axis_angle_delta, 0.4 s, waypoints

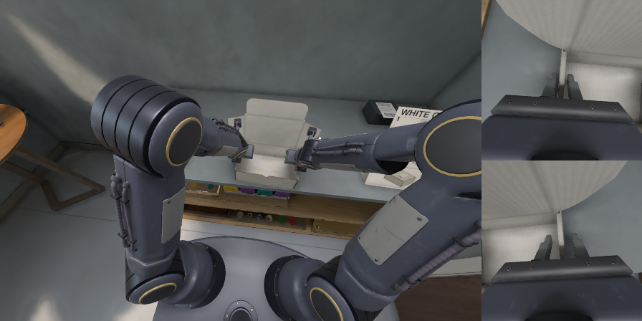R 480 -161 56, 51 -2 -86, -6 -100 -1, 39. L 489 64 56, 51 -3 -86, -4 -100 0, 22. Base. Head 7 54. Camera 45 8 636, 58 7 -81, 12 -99 0

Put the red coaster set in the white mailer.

right position: -2.8 -0.7 6.5; rotation: -0.05 0.88 0.48 9.9; gripper: 6.0
left position: -2.6 4.0 5.4; rotation: 0.08 1.00 0.00 9.3; gripper: 8.9
base: 0.0 0.0 0.0
head: 0.1 0.0
